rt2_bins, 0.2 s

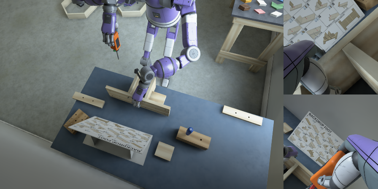R 492 -67 463, 5 -2 -100, 99 17 4, 33, tips 24 23 124, 15 72 125, 3 69 125, -12 65 120. L 626 84 91, 0 0 -100, -98 19 0, 44, tips 15 -17 124, 21 -76 126, 4 -76 125, -13 -77 121. Base. Camera 1015 355 1194, -36 -22 -91, -37 93 -8

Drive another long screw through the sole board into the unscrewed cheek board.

0 128 128 128 128 128 128 206 128 128 128 128 128 128 128 128 128 128 128 128 128 128 125 128 128 128 138 128 128 128 128 128 128 128 128 128 128 128 128 128 128 128
